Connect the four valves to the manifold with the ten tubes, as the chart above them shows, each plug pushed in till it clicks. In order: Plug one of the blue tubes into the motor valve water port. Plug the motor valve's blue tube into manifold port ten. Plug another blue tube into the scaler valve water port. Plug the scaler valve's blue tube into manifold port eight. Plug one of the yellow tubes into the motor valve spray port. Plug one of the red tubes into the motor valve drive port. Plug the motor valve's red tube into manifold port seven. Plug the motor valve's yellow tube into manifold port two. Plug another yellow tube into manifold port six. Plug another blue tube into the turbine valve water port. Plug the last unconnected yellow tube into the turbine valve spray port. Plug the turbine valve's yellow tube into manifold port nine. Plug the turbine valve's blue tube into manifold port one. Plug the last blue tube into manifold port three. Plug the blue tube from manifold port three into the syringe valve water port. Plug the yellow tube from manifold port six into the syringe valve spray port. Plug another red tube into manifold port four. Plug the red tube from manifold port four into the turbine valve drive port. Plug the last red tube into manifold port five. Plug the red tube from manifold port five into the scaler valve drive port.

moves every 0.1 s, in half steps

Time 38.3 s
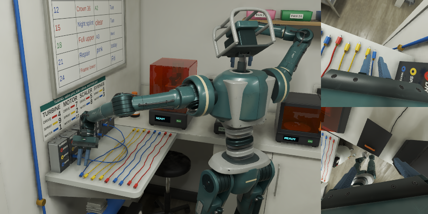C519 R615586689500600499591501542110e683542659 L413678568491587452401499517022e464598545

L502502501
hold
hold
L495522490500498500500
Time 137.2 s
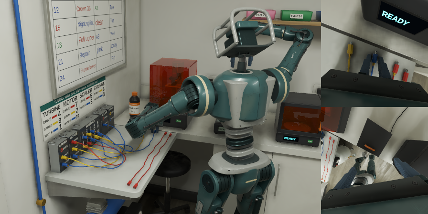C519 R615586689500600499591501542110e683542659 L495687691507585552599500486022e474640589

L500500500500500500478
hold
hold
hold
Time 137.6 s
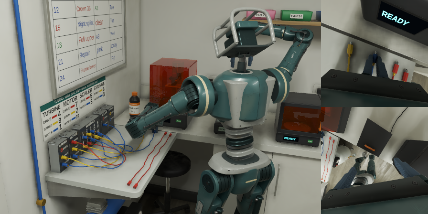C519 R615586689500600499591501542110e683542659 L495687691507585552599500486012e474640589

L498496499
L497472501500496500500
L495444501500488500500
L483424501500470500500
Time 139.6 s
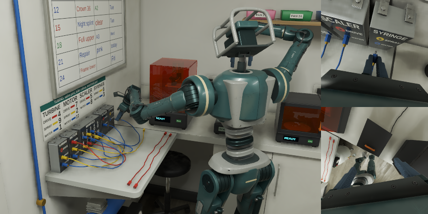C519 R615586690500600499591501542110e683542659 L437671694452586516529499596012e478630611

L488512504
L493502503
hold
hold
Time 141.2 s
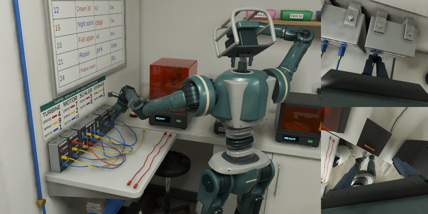C519 R615586689500600499591501542110e683542659 L430672697453587515529499596012e479627617

L503502499
L505502499
hold
hold
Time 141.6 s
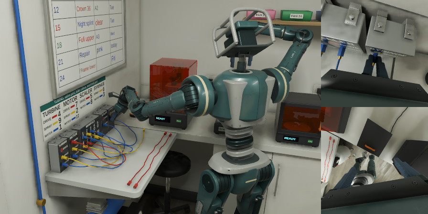C519 R614586690500600499591501542110e683542659 L430672697451586517529498596012e479628615

hold
L504500500500500500510
hold
hold
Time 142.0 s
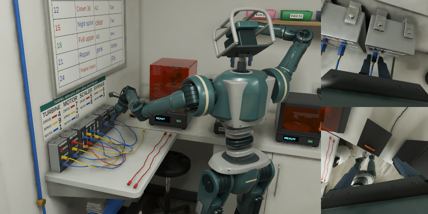C519 R615586689500600499591501542110e683542659 L430672697451586517529498596020e479628615

L501500498
L504498498
L519478493498504499500e486494485
L538456491500512500500
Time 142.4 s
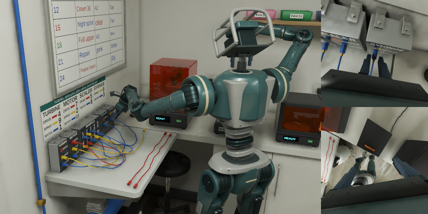C519 R615586690500600499591501542110e683542659 L433668696451586517532499595022e478628614

L555448491500530500500
L566454495498546499500
L573458500498554499500
L580466504500558500500
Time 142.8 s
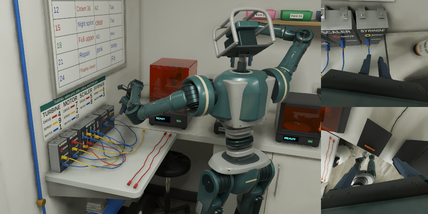C519 R615586689500600499591501542110e683542659 L445660695458586530556499583022e473628605

L583480506500558500500
L583490510498556499500
L585496514498558499500
L585500514500558500500
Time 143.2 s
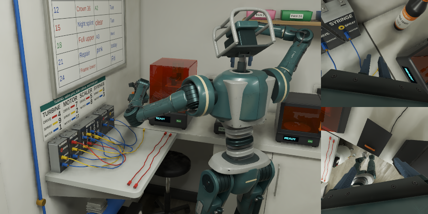C519 R615586690500600499591501542110e683542659 L465656697475585546588500548022e471630600

L581514514500558500500
L570530512498556499500
L546554509499556497500
L520574502501552498500e500512481
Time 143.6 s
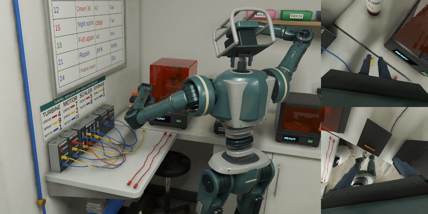C519 R615586690500600499591501542110e683542659 L478664700496585552600500508022e472632598

L504580498500532500500
L501570498500512500500
L502544501
L500522500
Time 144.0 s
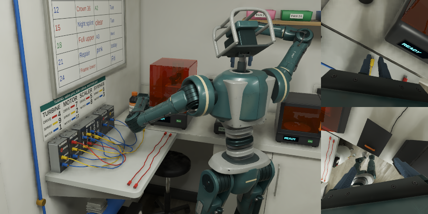C519 R615586690500600499591501542110e683542659 L478677700501585552600500499022e473635596

hold
hold
hold
L498520485
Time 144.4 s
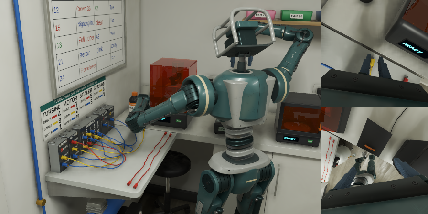C519 R615586690500600499591501542110e683542659 L478677699501585552600500499022e473636596

L499538471500498500500
L499544474
L498538487
L499528497
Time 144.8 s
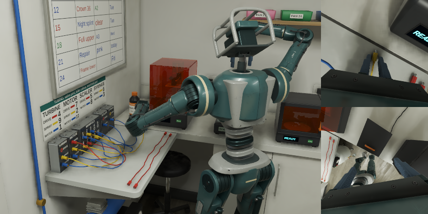C519 R615586689500600499591501542110e683542659 L477686695500585552600500500022e473638591

L503518499
hold
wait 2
L498502499
L498500499500500500478
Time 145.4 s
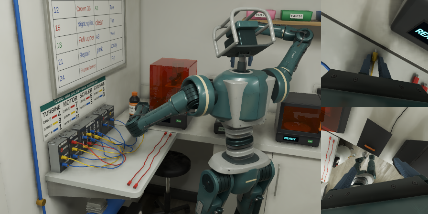C519 R615586689500600499591501542110e683542659 L478687695500585552600500500022e474639591

hold
hold
hold
L500496500500498500500
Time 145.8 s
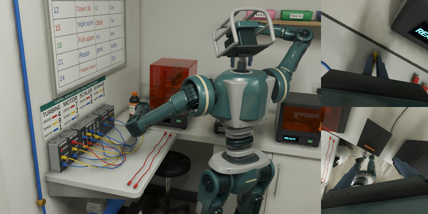C519 R615586689500600499591501542110e683542659 L478687695500585552600500500012e474639591

L499472502500492500500
L496444502500486500500
L488424500500470500500
L480420498500454500500
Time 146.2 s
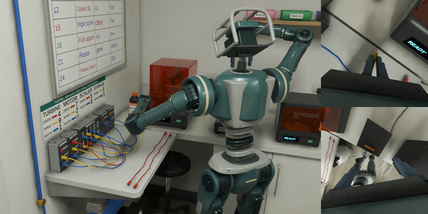C519 R615586689500600499591501542110e683542659 L476675695492585552599500516012e472637591

L475418499500446500500
L472422500500446500500
L463426499500446500500
L453436497500444500500
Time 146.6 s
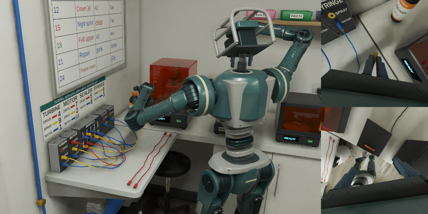C519 R615586690500600499591501542110e683542659 L469659694473585545585499553012e472633597

L438456498500444500500e499478532
L423476496500444500500
L418492497500446500500
L418500497500446500500
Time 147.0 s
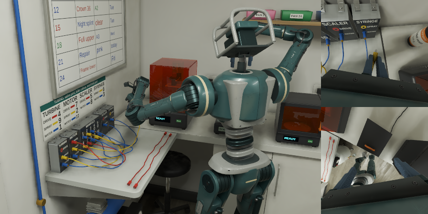C519 R615586689500600499591501542110e683542659 L455655693460586532561498580012e473629603

L418510500499446502500
L424518503499450502500
L443532505500468500500
L461540507502486501500
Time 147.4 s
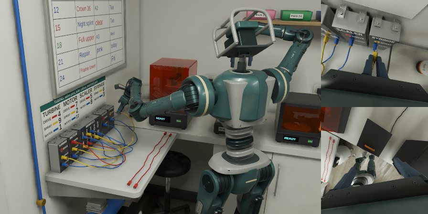C519 R615586690500600499591501542110e683542659 L439660694452586516529499596012e476627612

L475528506
L486512503
hold
L499500502
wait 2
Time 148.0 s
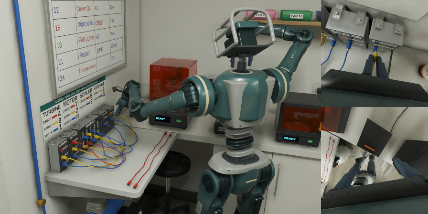C519 R615586689500600499591501542110e683542659 L436662695451586516529498596012e477628612

L493498503
L485498505
L480500506
L481502505
